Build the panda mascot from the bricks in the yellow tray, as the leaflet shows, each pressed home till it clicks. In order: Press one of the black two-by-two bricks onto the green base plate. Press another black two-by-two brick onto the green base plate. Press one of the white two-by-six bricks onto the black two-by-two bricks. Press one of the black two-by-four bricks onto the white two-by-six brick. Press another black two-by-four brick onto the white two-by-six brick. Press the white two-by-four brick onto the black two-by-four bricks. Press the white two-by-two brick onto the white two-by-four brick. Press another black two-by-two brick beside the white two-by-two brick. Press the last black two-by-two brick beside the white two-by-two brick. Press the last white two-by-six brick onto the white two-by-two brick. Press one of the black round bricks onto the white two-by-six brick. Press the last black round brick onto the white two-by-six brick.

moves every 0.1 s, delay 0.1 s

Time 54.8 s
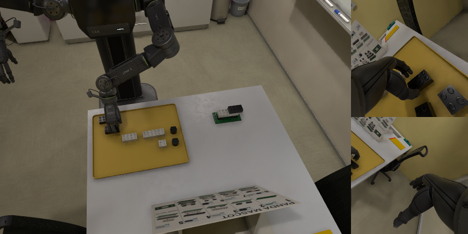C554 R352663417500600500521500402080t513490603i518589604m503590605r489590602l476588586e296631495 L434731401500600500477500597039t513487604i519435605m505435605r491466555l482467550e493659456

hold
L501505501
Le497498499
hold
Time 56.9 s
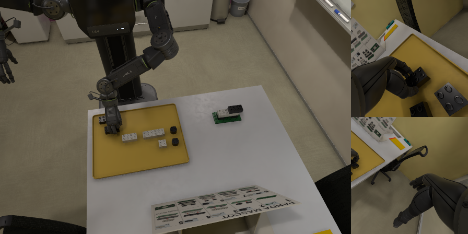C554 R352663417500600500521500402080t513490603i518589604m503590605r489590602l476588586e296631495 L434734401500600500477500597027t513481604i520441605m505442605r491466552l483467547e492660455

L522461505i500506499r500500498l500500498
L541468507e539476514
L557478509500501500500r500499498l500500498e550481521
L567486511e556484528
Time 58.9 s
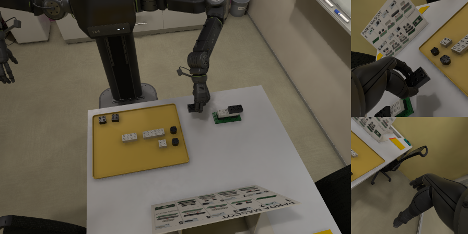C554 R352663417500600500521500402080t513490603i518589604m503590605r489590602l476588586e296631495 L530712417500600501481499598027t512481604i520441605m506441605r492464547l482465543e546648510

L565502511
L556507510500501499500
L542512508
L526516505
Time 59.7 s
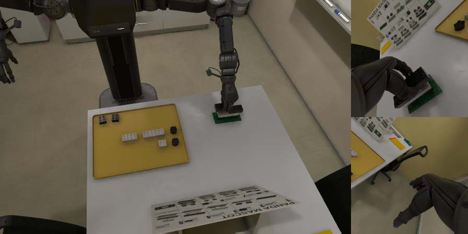C554 R352663417500600500521500402080t513490603i518589604m503590605r489590602l476588586e296631495 L558718422500600501482499598027t512481604i520441605m506441605r492464547l482465543e547651516

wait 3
L499499501
L498499501
Lt502486497i499507498
hold
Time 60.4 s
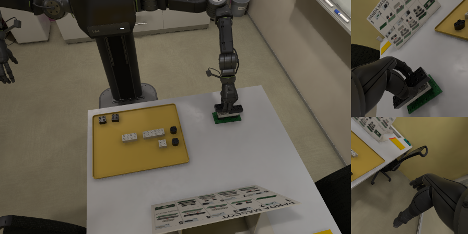C554 R352663417500600500521500402080t513490603i518589604m503590605r489590602l476588586e296631495 L557718422500600501482499598027t512481604i520441605m506441605r492464547l482465543e547651516

hold
L501503501499500501500
L501506501498500501500
L502508501
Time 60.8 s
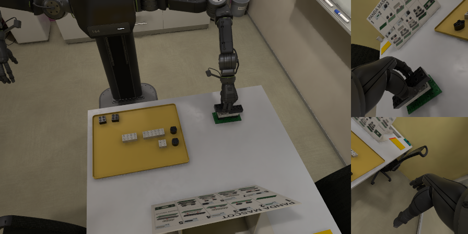C554 R352663417500600500521500402080t513490603i518589604m503590605r489590602l476588586e296631495 L557718422500600501482499598027t513481604i520442605m506442605r492464547l482465543e547651516

L502508501
L502507501
L503507502
L502505501
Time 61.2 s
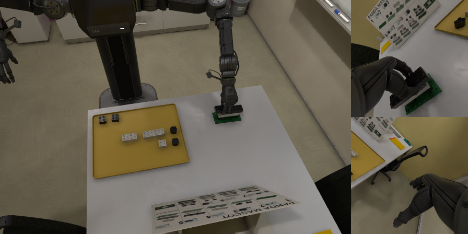C554 R352663417500600500521500402080t513490603i518589604m503590605r489590602l476588586e296631495 L558721422499600499482500598027t513481604i520442605m506442605r492464547l482465543e547652515

L501504501
L500503501
L500503501
L500503501
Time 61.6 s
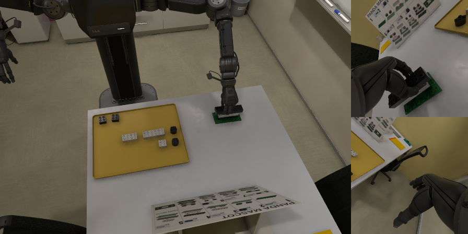C554 R352663417500600500521500402080t513490603i518589604m503590605r489590602l476588586e296631495 L559723422499600499482500598027t513481604i520442605m506442605r492464547l482465543e547652515

L499504501
L499504501
L499504501
hold
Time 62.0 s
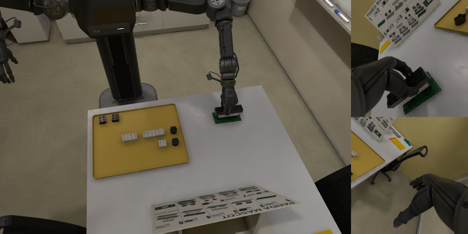C554 R352663417500600500521500402080t513490603i518589604m503590605r489590602l476588586e296631495 L559724422499600499482501598027t513481604i520442605m506442605r492464547l482465543e547653515

L500503501
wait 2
L500503501t502482496i499507499m499509498
Lt503475492i499511497m499512495
L500504501t503474492i499512497m499513496
L500506501t504473491m499514495
L500507501
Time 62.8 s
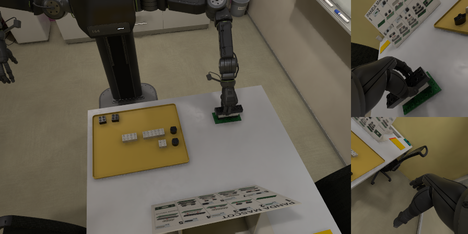C554 R352663417500600500521500402080t513490603i518589604m503590605r489590602l476588586e296631494 L559724422500600499482501598026t513481604i520442605m506442605r492464547l482465543e547653514

L500508501
L500509501
L501510501
L501510501
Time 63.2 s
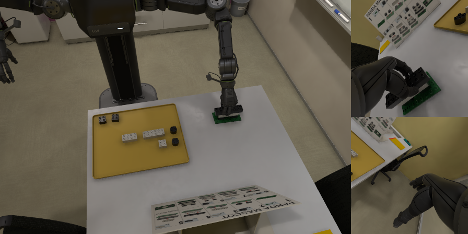C554 R352663417500600500521500402080t513490603i518589604m503590605r489590602l476588586e296631494 L558725422500600499482501598026t513481604i520442605m505443605r492464547l482465543e547653514

L501510501
L500510501
hold
Lt503473491
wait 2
L500506501t501486497i499506499m500507498
L500503501t501500500i500501500m500501500
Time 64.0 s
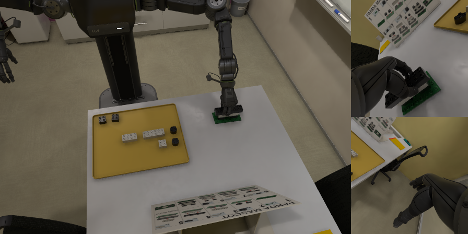C554 R351663417500600500521500402080t513490603i518589604m503590605r489590602l476588586e296631494 L558725422500600499482501598026t512481604i520442605m505442605r492464547l482465543e547653514

L500501501t500501500i500499500m500499500
L500498501t500501500i500498500m500498500
L500495502t500501500i500498500m500498500
L500492502t500502500i500497500m500497500
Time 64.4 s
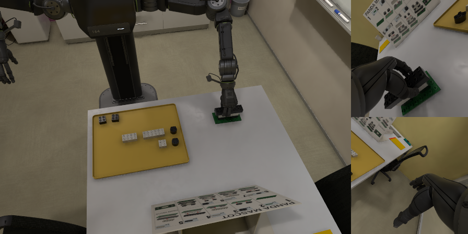C554 R352663417500600500521500402080t513490603i518589604m503590605r489590602l476588586e296631494 L559726422499600500482500598030t512484604i520440605m506440605r492464547l482465543e547653514

L500487502t500504500i500495500m500495500r500500501l500501503
L499480500t500503500r500503503e500492504
L494469499r500502505l501502505e500488505
L485462497r500501503l500500503
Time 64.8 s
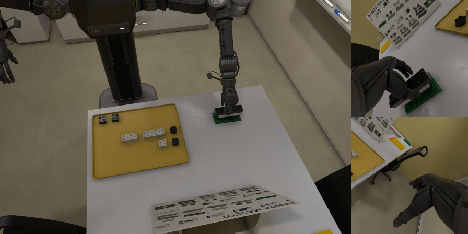C554 R352663417500600500521500402080t513490603i518589604m503590605r489590602l476588586e296631495 L559721422499600499482501598038t512487604i520436605m506436605r492466549l482466545e547652515

L467467491r500500502l500500502
L449479486r500500502l500500501
L436491482500499500500l500500501
L431498480r500500502l500500501
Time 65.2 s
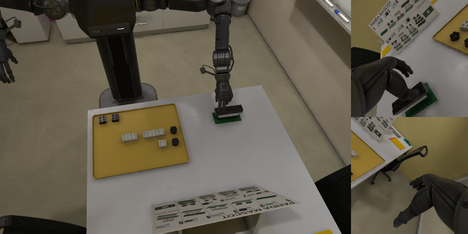C554 R352663417500600500521500402080t513490603i518589604m503590605r489590602l476588586e296631495 L548712419500600499482501598039t512487604i520435605m506435605r492466553l482467548e547649515

L429502480r500500502l500500501e490493466
L429504481l501501502e487494461
L429507481l501501501e484495458
L429508481e481498456
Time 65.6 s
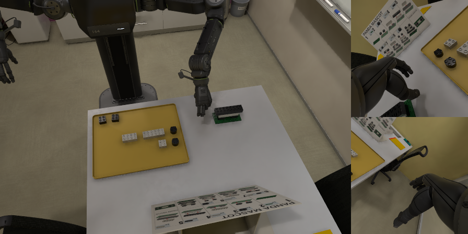C554 R352663417500600500521500402080t513490603i518589604m503590605r489590602l476588586e296631495 L525712412500600499480501598039t512487604i520435605m506435605r492466555l482467550e544647506

L430509481e477501453
L429510481500500500500e473501452
L430511481e469503451
L430510481500499500500e465504452
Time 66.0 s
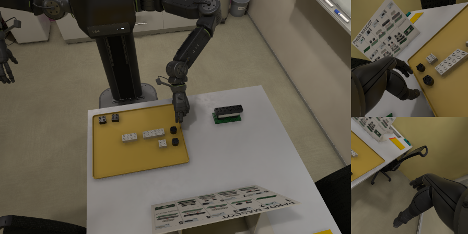C554 R352663417500600500521500402080t513490603i518589604m503590605r489590602l476588586e296631495 L503716405500600500480500598039t512487604i520435605m506435605r492466555l482467550e538646491

Re501498500 L430510481e462507452
L430510481e458508455
L430510481e454508457
L431510481
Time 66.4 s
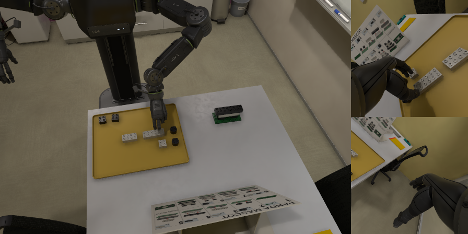C554 R352663417500600500521500402080t513490603i518589604m503590605r489590602l476588586e296630495 L480719398500600500479500598039t512487604i520435605m506435605r492466555l482467550e526648475

L436510483
L442508485
L455506488
L468504492e471506485
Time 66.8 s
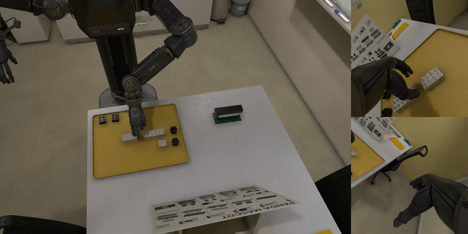C554 R352663417500600500521500402080t513490603i518589604m503590605r489590602l476588586e296630495 L460722392500600500479500598039t512487604i520435605m506435605r492466555l482467550e511651463

L482502496
hold
hold
hold
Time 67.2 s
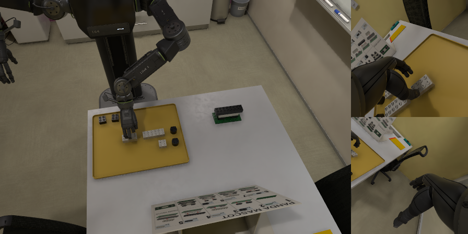C554 R352663417500600500521500402080t513490603i518589604m503590605r489590602l476588586e296630495 L453723390500600500480500598039t512487604i520435605m506435605r492466555l482467550e503653459

hold
L500499501
L500500501
L500505501500499500500
L501511500
L501516500
L501518500
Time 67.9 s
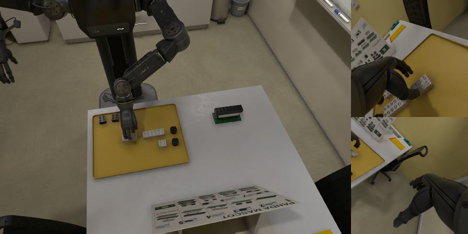C554 R352663417500600500521500402080t513490603i518589604m503590605r489590602l476588586e296630495 L453725390500600500479500598039t512487604i520435605m506435605r492466555l482467550e503654459

L501518501
L501517501
L501516501
L501514501
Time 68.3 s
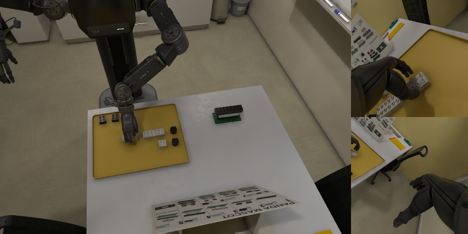C554 R352663417500600500521500402080t513490603i518589604m503590605r489590602l476588586e296630495 L453731390500600500479500598039t512487604i520435605m506435605r492466555l482467550e502657459

L501510502
hold
hold
hold
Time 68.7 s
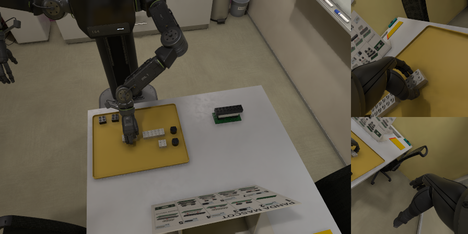C554 R352663417500600500521500402080t513490603i518589604m503590605r489590602l476588586e296630495 L453734390500600500479500598039t512487604i520435605m506435605r492466555l482467550e501660459

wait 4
L502499501
hold
hold
hold
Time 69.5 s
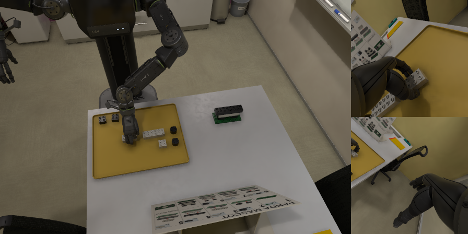C554 R352663417500600500521500402080t513490603i518589604m503590605r489590602l476588586e296630495 L454735390500600500479500598039t512487604i520435605m506435605r492466555l482467550e502660459

Lt500497500i500502500m500502500
L500500501t500495500i500504500m500504500
Li500504500m500504500
Lt500495500i500504500m500504500
Lt500496500i500504500m500504500
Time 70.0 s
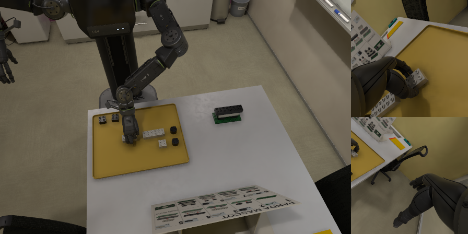C554 R352663417500600500521500402080t513490603i518589604m503590605r489590602l476588586e296630495 L453735390500600500479500598031t512483604i520439605m506439605r492466555l482467550e502660459

Lt500499500i500504500m500504500
Lt500498500i499500500m500501500
Lt501491498i499502499m500502499r500500499l500500499
Lt502485497i499504499m499504498r500500497l500500498
Lt501485496i500506499m499506498l501500498
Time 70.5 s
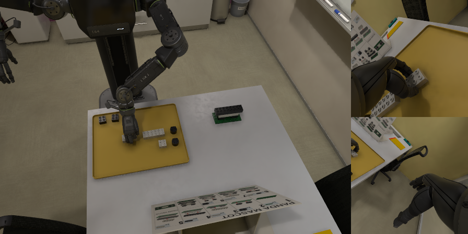C554 R352663417500600500521500402080t513490603i518589604m503590605r489590602l476588586e296630495 L453735390500600500479500598028t512481604i520440605m506440605r492466555l482467549e501660459

L501498501i500508499m500508498l501500498
L501491501m500508498r500500498l501500498e501492500
L502482501t501487497i499508498r500500498l500500498e502486500
L506468503r500500498l500500498
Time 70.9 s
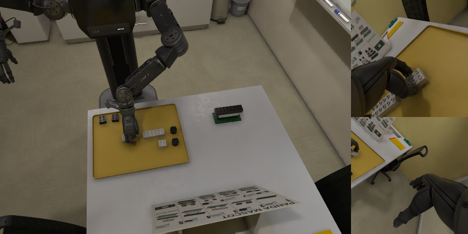C554 R352663417500600500521500402080t513490603i518589604m503590605r489590602l476588586e296630495 L454734390500600500479500598027t512480604i520441605m506441605r492466552l483467547e502660459

L514459505
L531462510i499506499r500500498l500500498
L549472515e542479524
L563482519e548483531
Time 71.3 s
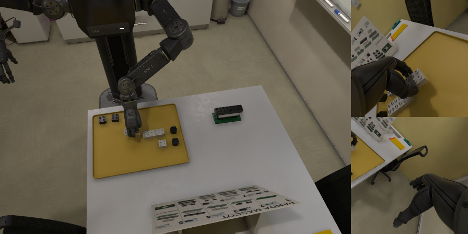C554 R352663417500600500521500402080t513490603i518589604m503590605r489590602l476588586e296630495 L459722392500600499479501598027t512481604i520441605m505441605r492466549l482467545e507652461

L569487520501501500500r500499499l500499499
L571489521
L571489521
L570490522e541495544
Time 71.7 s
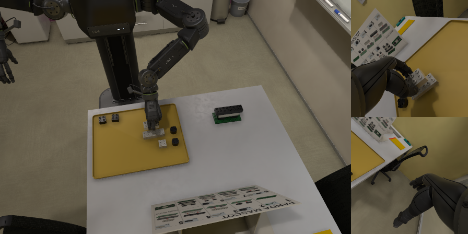C554 R352663417500600500521500402080t513490603i518589604m503590605r489590602l476588586e296630495 L480718398500600500480500598027t512481604i520441605m505441605r492466548l482466544e522648472

L570490522t501486497r499499499l500499499e538494547
L570490521e533496546
L570490521500501500500e529497546
L570490521e525498545
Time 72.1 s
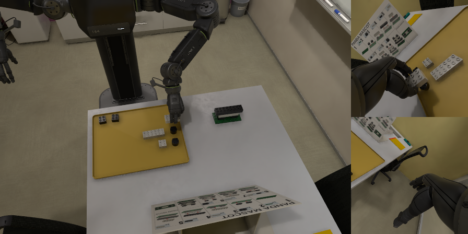C554 R352663417500600500521500402080t513490603i518589604m503590605r489590602l476588586e296630495 L503715405500600500480500598027t512481604i520441605m505441605r491465547l482465543e535646487

L570491521e521499543
L570491521
L570492521
L571493521
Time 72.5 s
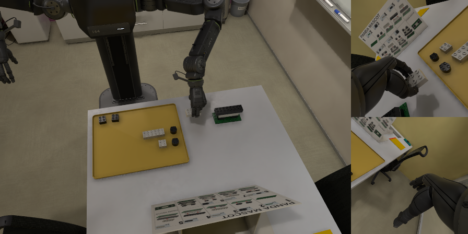C554 R352663417500600500521500402080t513490603i518589604m503590605r489590602l476588586e296630495 L526712412500600500481500598027t512481604i520441605m505441605r491465547l482465543e543646502

L570495521500501500500
L570497521
L568500521
L561505519e503505512
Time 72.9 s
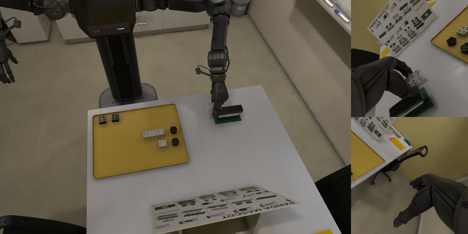C554 R352663417500600500521500402080t513490603i518589604m503590605r489590602l476588586e296630495 L548711418499600500482500598027t512481604i520441605m505441605r491465547l482465543e546648513

L551510516
L534514510500500499500
L519517507
L508513503
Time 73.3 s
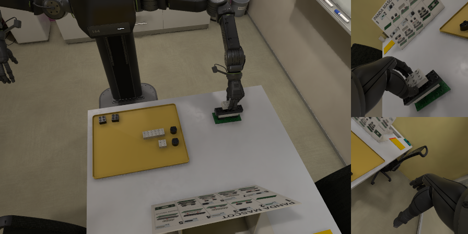C554 R352663417500600500521500402080t513490603i518589604m503590605r489590602l476588586e296630495 L564714423499600500482500598027t512481604i520441605m505441605r491465547l482465543e547650517

L502507502t500486497r500499499
L500502501
hold
hold
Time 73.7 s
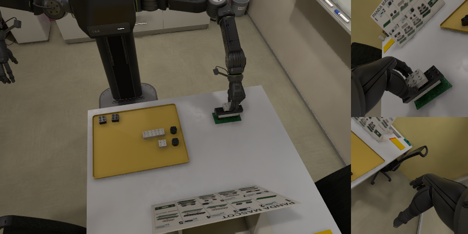C554 R352663417500600500521500402080t513490603i518589604m503590605r489590602l476588586e296630495 L565717423500600500482500598027t512481604i520441605m505441605r491464547l482465543e547651516

hold
hold
L499499501
L498499500
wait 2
L499499501
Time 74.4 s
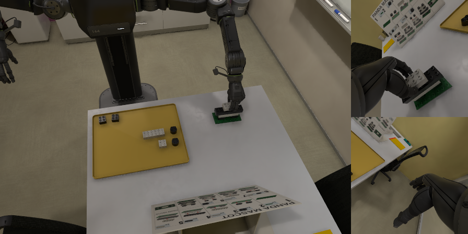C554 R352663417500600500521500402080t513490603i518589604m503590605r489590602l476588586e296630495 L565717423500600500482500598027t512481604i520441605m505441605r491464547l482465542e547651516

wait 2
L500500502
L499501502499500501500
L499502502
L499503502
L500503501
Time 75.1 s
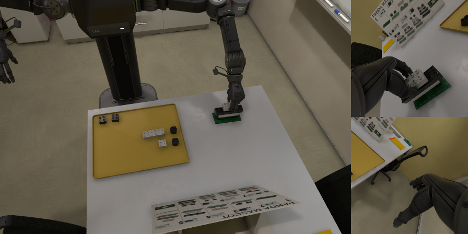C554 R352663417500600500521500402080t513490603i518589604m503590605r489590602l476588586e296630495 L565717424499600500482500598027t512481604i520441605m505441605r491464547l482465542e547651516

L500503501
L500503501
L499503501
L499504501
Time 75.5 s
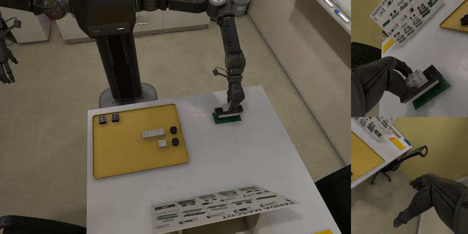C554 R352663417500600500521500402080t513490603i518589604m503590605r489590602l476588586e296630495 L565718424499600500482500598027t512481604i520441605m505441605r491464547l482465542e547652516

L500504501
hold
hold
hold
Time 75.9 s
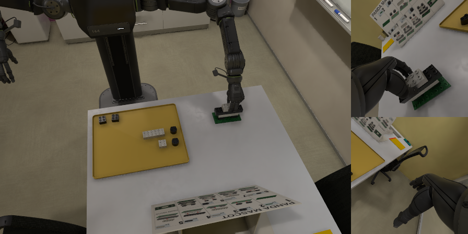C554 R352663417500600500521500402080t513490603i518589604m503590605r489590602l476588586e296630495 L565719424499600499482501598027t511481604i520441605m505441605r491464547l482465542e547652516

hold
L500503501t503478493i499511497m500510496r500500501l500500501
Lt504471489i499514495m499514494
L500505501t504470489i499514496
L500506500t504470489i499515496m499515495r500500499
L500507500l500500499
L500509501
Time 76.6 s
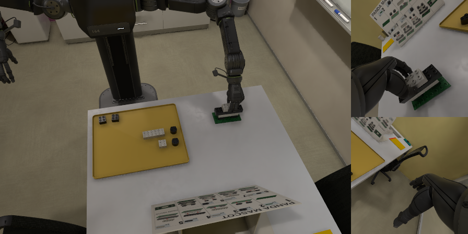C554 R352663417500600500521500402080t513490603i518589604m503590605r489590602l476588586e296630495 L565719424499600499482501598026t512480604i520442605m505442604r491464548l481465543e547652516

L500510501
L500512501
L500513501
hold
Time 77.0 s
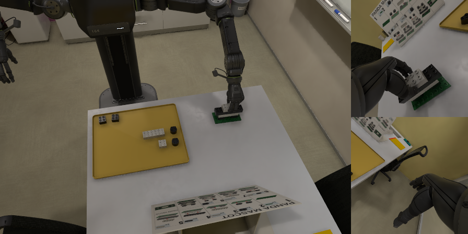C554 R352663417500600500521500402080t513490603i518589604m503590605r489590602l476588586e296630495 L564720424499600499481501598025t512480604i520442605m505442605r492464547l481465542e547652515

L500511501
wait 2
L500507501t503476492i498511497m500511496
L500503501t501492498i499504499m500504499
L500501501t500501500i500499500m500499500
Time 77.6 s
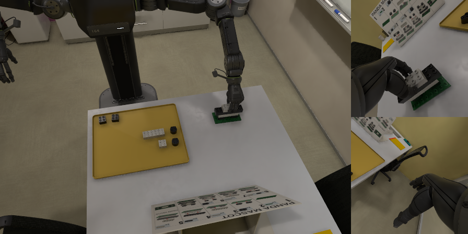C554 R351663417500600500521500402080t513490603i518589604m503590605r489590602l476588586e296630495 L564720424499600499481501598026t511480604i520442605m505442605r492464547l481465542e547653515

L500499501t500501500i501499500
L500497501t500501500i501498500m500498500
L500493501t500501500i500498500m500498500
L500487501t500505500i500494500m500494500r500501501l500500501
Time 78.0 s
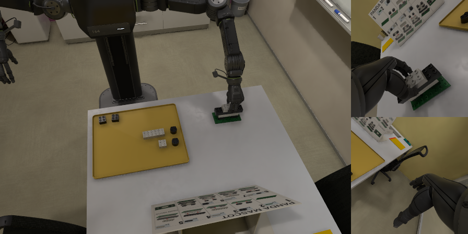C554 R352663417500600500521500402080t513490603i518589604m503590605r489590602l476588586e296630495 L565721423499600500482500598030t511483604i521440605m505440605r492464547l481465542e547653516

L499479501t501505500l500501503
L494468498t501503500i500497500m500497500r500501505l501501505
L486461494i499499500r500501504l501501503e499486502
L469467485t501499500
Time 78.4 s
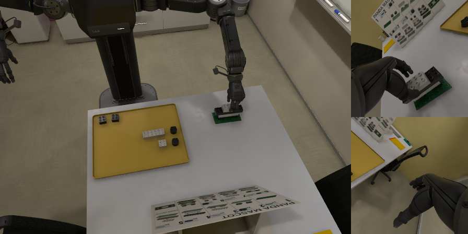C554 R352663417500600500521500402080t513490603i518589604m503590605r489590602l476588586e296630495 L564715423499600500482500598040t512487604i521435605m505435605r492465548l481466545e547651517

L453479476r500501504l501501502
L441492470
L436500468500501500500r500500504
L435506468r500500502l500500502
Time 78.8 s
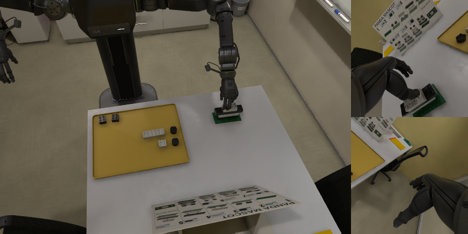C554 R352663417500600500521500402080t513490603i518589604m503590605r489590602l476588586e296631495 L552707417499600500481500598039t513487604i520435605m505435605r492467554l482467548e546647513

L435510468e485494458
L436513468e481494454
L436516468
L437519468
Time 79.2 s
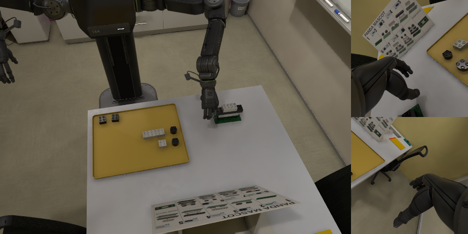C554 R352663417500600500521500402080t513490603i518589604m503590605r489590602l476588586e296630495 L532709406499600500482500598039t513486604i520435605m505435605r492467556l482467550e542645500

L437521468500500500500
L437521468
L438520469e463510452
L442519471e462509457
